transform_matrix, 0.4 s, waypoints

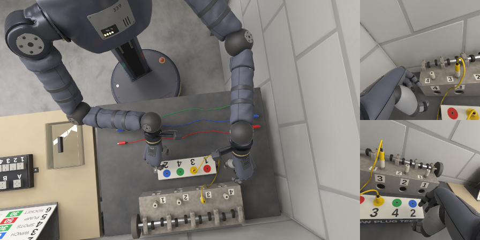R 564 -106 111, 30 14 -94, 66 -74 9, 22, tips 15 21 124, 15 73 126, 7 43 74, -10 40 66, -22 40 59. L 733 88 197, 9 -29 -95, -100 0 -9, 22, tips 15 -21 124, 15 -73 125, 6 -43 74, -10 -40 66, -22 -40 58. Base. Camera 551 -22 1056, -10 6 -99, 51 86 0
right matrix: 0.688 0.663 0.297 0.564 0.654 -0.743 0.144 -0.106 0.316 0.095 -0.944 0.111; gripper: 0.022; thumb: 0.015 0.021 0.124; index: 0.015 0.073 0.126; middle: 0.007 0.043 0.074; ring: -0.010 0.040 0.066; little: -0.022 0.040 0.059
left matrix: -0.029 -0.996 0.086 0.733 -0.957 0.003 -0.291 0.088 0.290 -0.091 -0.953 0.197; gripper: 0.022; thumb: 0.015 -0.021 0.124; index: 0.015 -0.073 0.125; middle: 0.006 -0.043 0.074; ring: -0.010 -0.040 0.066; little: -0.022 -0.040 0.058
base: 0.000 0.000 0.000

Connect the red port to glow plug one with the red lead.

right matrix: 0.626 0.780 0.013 0.506 0.771 -0.616 -0.162 -0.153 -0.118 0.112 -0.987 0.097; gripper: 0.023; thumb: 0.014 0.022 0.124; little: -0.021 0.039 0.059
left matrix: -0.159 -0.979 0.130 0.703 -0.977 0.176 0.123 0.174 -0.143 -0.107 -0.984 0.142; thumb: 0.015 -0.020 0.124; ring: -0.010 -0.040 0.065; little: -0.021 -0.039 0.060
